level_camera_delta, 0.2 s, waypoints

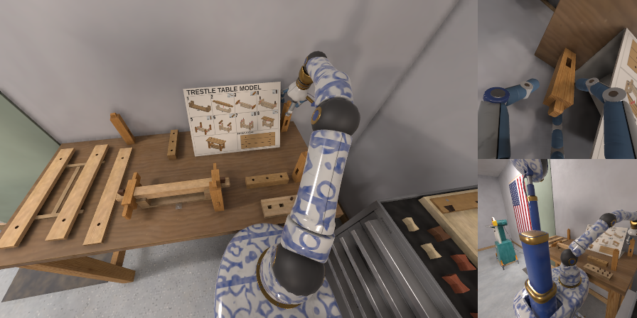R 244 491 731, -8 93 36, -97 0 -23, 66, tips 0 -41 146, 36 21 147, -36 20 146. Base. Camera 643, 0 77 63, 100 0 0

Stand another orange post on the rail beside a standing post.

R500500500500500500486t500510500i492495499m510495500 B500500500
